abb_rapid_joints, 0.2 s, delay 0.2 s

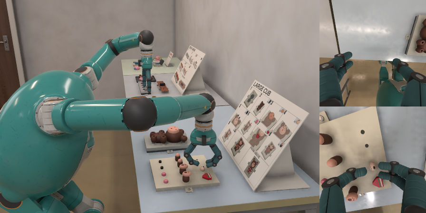R joints 123 68 -92 93 102 -79 57, 567 -210 30, 0 1 -100, 99 -13 0, 23, tips 0 -21 129, 12 19 131, -12 19 130. L joints 132 100 -72 124 -61 102 -28, 386 292 194, 1 0 -100, 9 -100 0, 94, tips 0 56 146, 12 -55 147, -12 -55 147. Torso joints 346. Base. Camera 371 -1196 596, 4 95 -32, 100 -5 -2
T_ROB_R: MoveAbsJ [122.5,67.6,-91.6,92.6,102.3,-79.3,57.1], vmax, fine, tool0;
T_ROB_R: g_MoveTo 22.7;
T_ROB_R: Set_thumb [0.0,-20.6,129.5];
T_ROB_R: Set_index [11.5,19.1,130.5];
T_ROB_R: Set_middle [-11.5,19.3,130.4];
T_ROB_L: MoveAbsJ [131.9,100.0,-72.1,123.8,-61.4,101.8,-28.0], vmax, fine, tool0;
T_ROB_L: g_MoveTo 94.0;
T_ROB_L: Set_thumb [0.0,56.0,145.5];
T_ROB_L: Set_index [11.5,-55.1,147.0];
T_ROB_L: Set_middle [-11.5,-55.1,147.1];
Set_torso [345.7];
Set_base [0.0,0.0,0.0];

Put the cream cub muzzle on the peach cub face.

T_ROB_R: MoveAbsJ [121.3,67.4,-91.8,92.9,101.4,-78.1,58.5], vmax, fine, tool0;
T_ROB_R: g_MoveTo 22.8;
T_ROB_R: Set_thumb [0.0,-20.7,129.5];
T_ROB_R: Set_index [11.5,19.2,130.7];
T_ROB_R: Set_middle [-11.5,19.6,130.5];
T_ROB_L: g_MoveTo 94.5;
T_ROB_L: Set_thumb [0.0,56.8,145.5];
T_ROB_L: Set_index [11.5,-55.5,146.9];
T_ROB_L: Set_middle [-11.5,-55.0,146.8];
Set_base [0.0,-0.2,0.0];
